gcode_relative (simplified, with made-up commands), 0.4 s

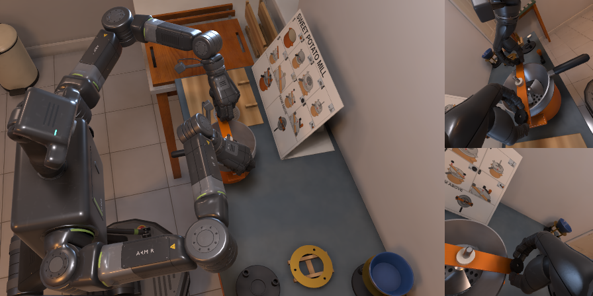R 468 29 151, 4 0 -100, 95 -30 4, 26, tips 14 25 124, 24 66 125, 6 67 126, -10 40 58, -22 41 52. L 461 224 151, 1 -4 -100, -30 95 -4, 26, tips 16 -26 124, 23 -67 125, 6 -67 125, -10 -41 58, -22 -40 53. Base. Camera 306 -509 1182, 11 50 -86, 98 -20 1

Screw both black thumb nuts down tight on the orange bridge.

T1 G91 G1 X-1.2 Y-0.7 Z0.4 A0.0 B-0.1 C36.5 S30.0
T1 M100 (thumb) -0.1 -1.1 0.0
T1 M100 (index) -0.1 1.1 0.9
T1 M100 (middle) 0.0 1.2 -0.2
T1 M100 (ring) 0.2 -0.5 1.5
T1 M100 (little) -0.9 -0.3 2.4
T2 G91 G1 X0.1 Y0.1 Z0.0 A0.5 B-0.1 C36.3 S30.4
T2 M100 (thumb) 0.3 1.6 0.0
T2 M100 (index) -0.4 -1.1 0.0
T2 M100 (middle) 0.0 -1.6 0.1
T2 M100 (ring) 0.1 1.5 3.6
T2 M100 (little) 0.0 1.2 4.2
